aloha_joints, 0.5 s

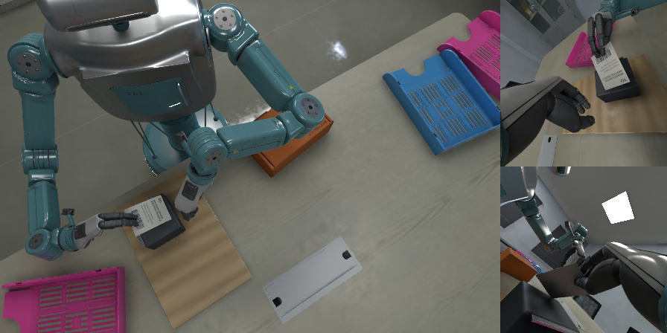R joints 46 25 -19 82 127 -76 -76, 527 -86 908, -2 88 -47, -1 47 88, 0, tips 17 41 123, 23 51 124, 5 49 125. L joints 87 35 -60 116 66 -87 33, 509 82 918, -7 6 -100, -77 64 9, 16, tips 15 -32 124, 21 -62 125, 4 -62 125. Torso joints 182. Base. Camera 727 187 1744, -33 6 -94, 19 98 0
[1.514, 0.603, -1.055, 2.018, 1.157, -1.516, 0.576, 0.16, 0.015, -0.032, 0.124, 0.021, -0.062, 0.125, 0.004, -0.062, 0.125, 0.802, 0.430, -0.331, 1.426, 2.221, -1.323, -1.333, 0.00, 0.017, 0.041, 0.123, 0.023, 0.051, 0.124, 0.005, 0.049, 0.125, 0.182, 0.000, 0.000, 0.000]

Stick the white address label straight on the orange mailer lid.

[1.513, 0.605, -1.054, 2.019, 1.157, -1.516, 0.575, 0.16, 0.015, -0.031, 0.124, 0.021, -0.062, 0.126, 0.004, -0.062, 0.125, 0.846, 0.452, -0.328, 1.537, 2.213, -1.247, -1.201, 0.00, 0.017, 0.064, 0.112, 0.020, 0.037, 0.118, 0.005, 0.040, 0.120, 0.182, 0.000, 0.000, 0.000]
